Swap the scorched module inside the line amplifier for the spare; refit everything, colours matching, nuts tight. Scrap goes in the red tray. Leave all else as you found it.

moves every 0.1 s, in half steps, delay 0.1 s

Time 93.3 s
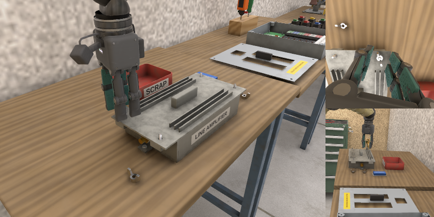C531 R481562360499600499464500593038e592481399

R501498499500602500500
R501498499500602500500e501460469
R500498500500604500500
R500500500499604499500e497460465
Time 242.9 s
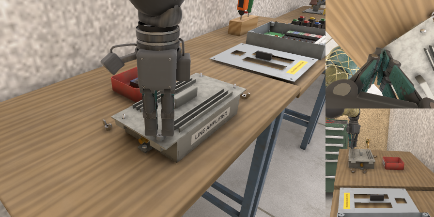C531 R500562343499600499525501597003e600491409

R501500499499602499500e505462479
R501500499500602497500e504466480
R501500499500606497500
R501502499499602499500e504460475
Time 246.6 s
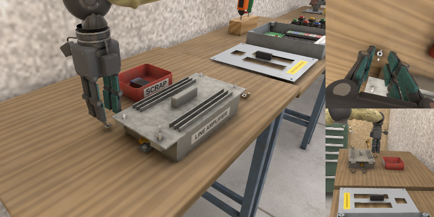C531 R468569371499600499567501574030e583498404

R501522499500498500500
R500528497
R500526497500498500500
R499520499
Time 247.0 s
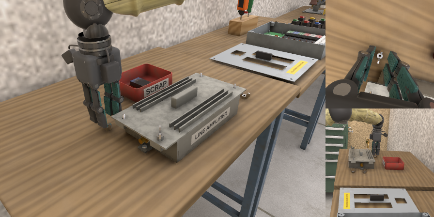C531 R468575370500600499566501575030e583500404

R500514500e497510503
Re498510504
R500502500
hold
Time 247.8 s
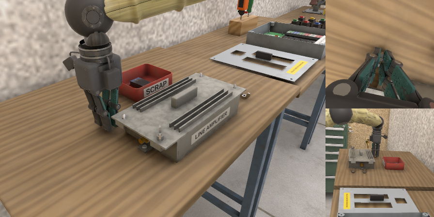C531 R468577370499600499566501575003e582501405

hold
hold
R500484500
R500466500
R500442497500496500500
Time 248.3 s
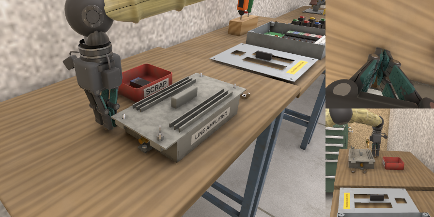C531 R468576371500600499566501575003e583501405

R502426496501490499500e507474490
R507422493501470499500e510482496
R512434492500448500500e511488500
R516460488500424500500e510502507
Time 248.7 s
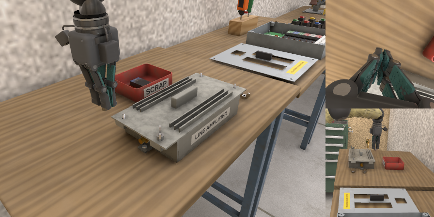C531 R469559370499600499553501585003e585495403

R518482484500408500500e509514513
R518498484499404499500e507522516
R519500482499400499500e507522516
R519500482500400500500e508520514
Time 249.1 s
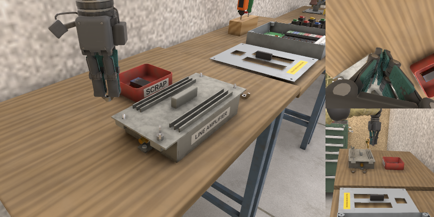C531 R473556366500600499486501599003e587499406

R520500481500400500500e508522514
R519500482500400500500e505524514
R520500484500400500500e507522513
R519500482500400500500e505520512
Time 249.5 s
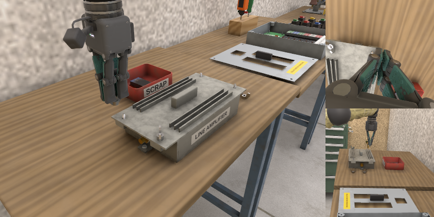C531 R478555363500600499422500562003e589504410

R519500482500400500500e505520512
R519498482500400500500e504518510
R519500482500402500500e504522510
R519500482500402500500e500522508
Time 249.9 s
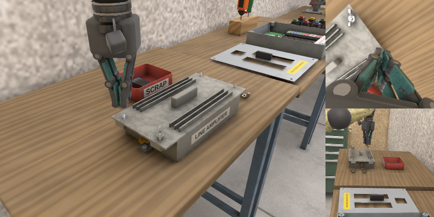C531 R482555359499600499400499490003e590508412

R519500482500406500500e503520509
R516500485500420500500e501516507
R510500490500442500500e503512506
R506500495499466499500e500508503
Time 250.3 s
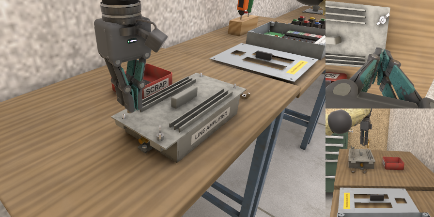C531 R486555356499600499426499432003e591512414

R503500497500488497500
hold
R500500500500500500500
hold
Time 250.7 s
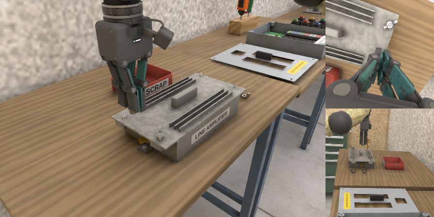C531 R486556355500600499434500425003e590512414

hold
R490502507
R481506515
R477510519
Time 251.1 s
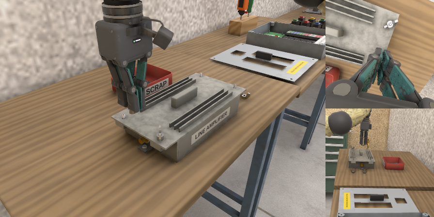C531 R486556356500600499434499425003e590512414

R478510520501500501500
R485510514
R491510505
R496512501e497512503
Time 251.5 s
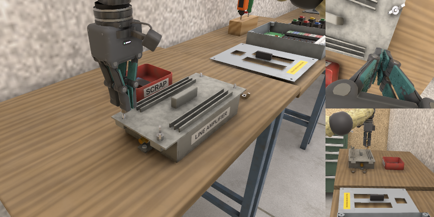C531 R481558360500600499434499425003e588513413

R499512501
R500512500
R500512497
R500508497
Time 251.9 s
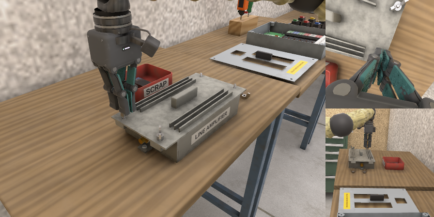C531 R481561361500600499434499425003e588515413

R501504499
R501504499
hold
hold
R501504499500520500500
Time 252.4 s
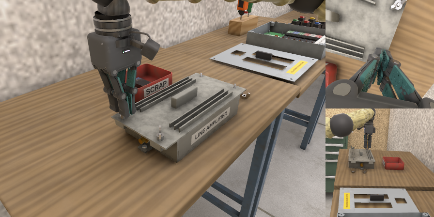C531 R480562361500600499433499425003e588515413

R501504499500544500500e501496499
R501504499500570500500
R501504499500592500500e503486497
R500504497500600500500
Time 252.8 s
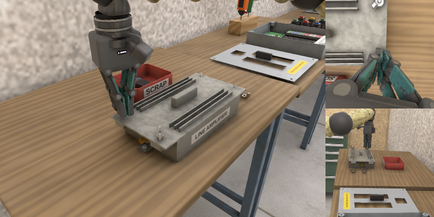C531 R481562361499600499406499466003e589512413

R500504497500602500500e504482496
R500504497500600500500
R500504497499600499500e502480493
R500504497499600499500
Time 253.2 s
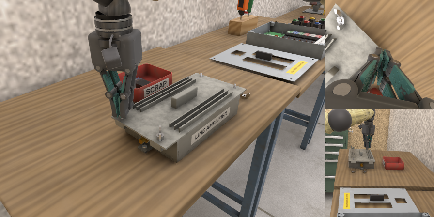C531 R481562361499600499409500540003e590508412

R499504499500600500500e502480493
R499504499500600500500
R499504499500602500500e503478492
R499504499500602500500
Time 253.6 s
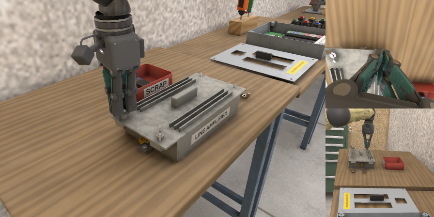C531 R481562360500600500461500592003e590502410

R499504499500602500500e503478492
R499504499500602500500
R499504499500602500500e503474489
R497504500500602500500
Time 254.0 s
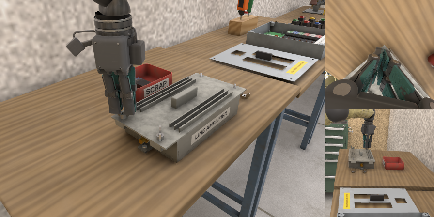C531 R481562360500600499527501596003e591498408

R497504500500600500500e502474487
R499504501500600500500
R499504501500600500500e503472486
R499504501500602500500
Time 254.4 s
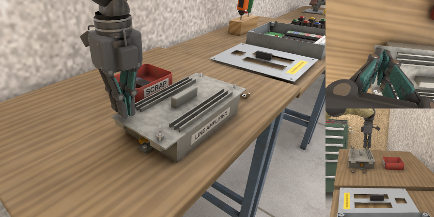C531 R481562360500600499590501543003e592490404

R499504501500598500500e502470482
R499504501500580500500
R500504500500554500532
R500502500500508500500e501500501
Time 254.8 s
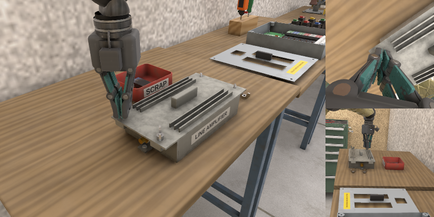C531 R481562360500600499599500485008e592484400

R499500501500464500500e500516511
R500496503500430500500e499524517
R501494499500408500500
R501496499500400500500e498532518
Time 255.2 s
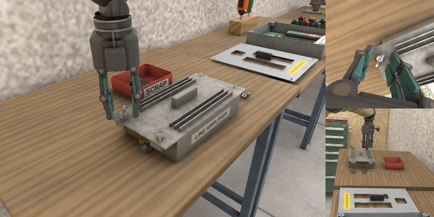C531 R481562360500600499595501532038e592488403

R499498499500398500500e496538520
R497500500500396500500
R500500500500396500500e497530514
R501498499500398500500e498534515
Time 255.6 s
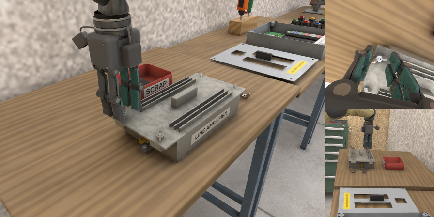C531 R480561360500600499554501584038e591494406

R500500500500396500500
R499500499500398500500e497528511
R500498497500398500500
R501500499500398500500e497528511
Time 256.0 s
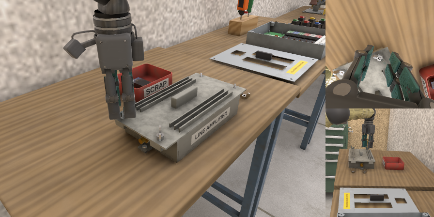C531 R481561360500600499468501595038e590502409

R500500500500398500500
R500502500500398500500e495528510
R499502499500400500462
R500504500500418500500e496524507
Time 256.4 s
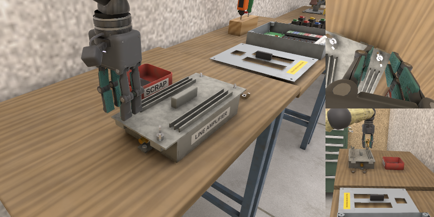C531 R481561360500600499416500554038e590506411

R500502500500446500500
R500500500500492500500
R500498497500536500500
R500498497501570501500e502486496
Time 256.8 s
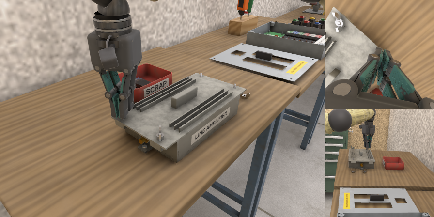C531 R481562361500600499405500532003e589509412

R499498499501592501500
R499498499500602500500e503476492
R499498499500602500500
R499498499500604500500e503476492
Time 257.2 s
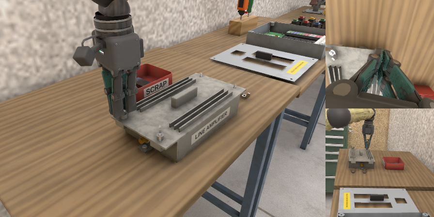C531 R481562360500600499447501585003e590505411

R499498499500606500500
R499498499500604500500e503472489
R499498499500604500500
R500498500500602500500e503470486
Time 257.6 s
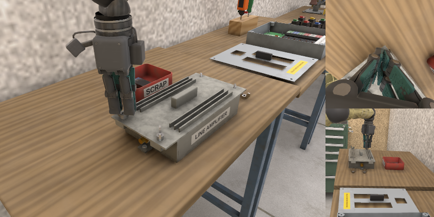C531 R481562360500600499523501597003e591499409

R500498500500602500500e502474487
R500498500500602500500
R500498500500602500500e502466482
R500498500500604500500e501470483
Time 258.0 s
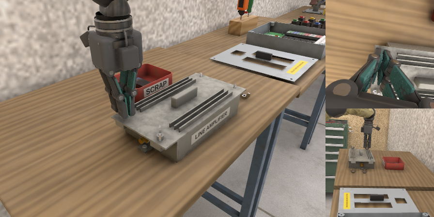C531 R481562360499600499590501545003e592490404

R500498500500600500500
R500498500499580499500e501472483
R500498500499560499500
R500498500500532500500
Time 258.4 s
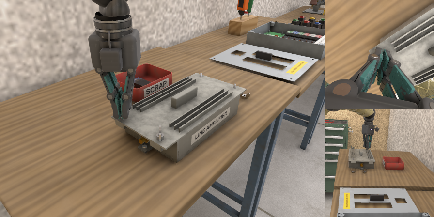C531 R480562360500600499599500485003e592484401

R500498500500510500500
hold
hold
R500498500500478500532e500514508
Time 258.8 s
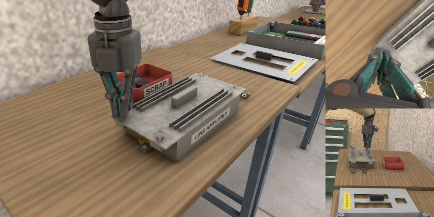C531 R480562360500600499598500480003e592484400

R500496500500452500500
R500494500500428500500e498526515
R500494497500408500500
R499498499500398500500e498534518
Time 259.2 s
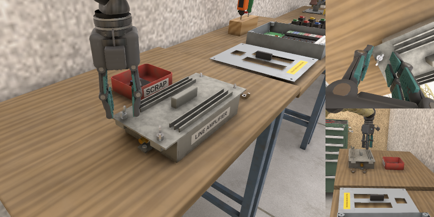C531 R480561360500600499595501531038e592489403

R500500500500396500500
R500502500500398500500e497534517
R501500499500398500500e497534517
R500500500500396500500e495532515
